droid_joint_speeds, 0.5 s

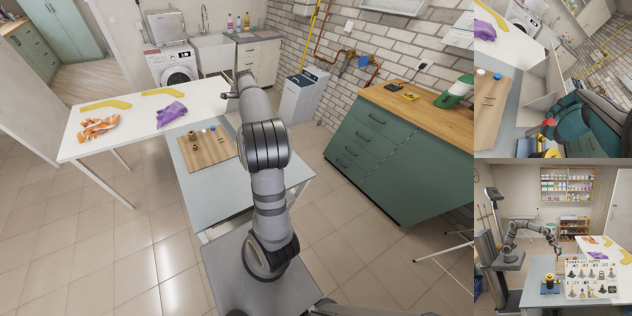R joints -4 19 -26 85 -5 43 21, 555 -179 271, 1 0 -100, 79 -61 1, 12, tips 13 26 104, 18 49 105, 3 52 105. Torso joints 577. Base. Head -26 50. Camera 9 125 695, 58 -28 -77, -44 -90 0

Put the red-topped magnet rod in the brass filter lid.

[0.31, 0.00, -0.12, 0.13, 0.11, -0.15, -0.14, 0.99, 0.000, 0.000, 0.000, 0.000, 0.000, 0.000, 0.000, 0.000, 0.000, 0.000, 0.000, 0.000, 0.000, 0.00, 0.00]
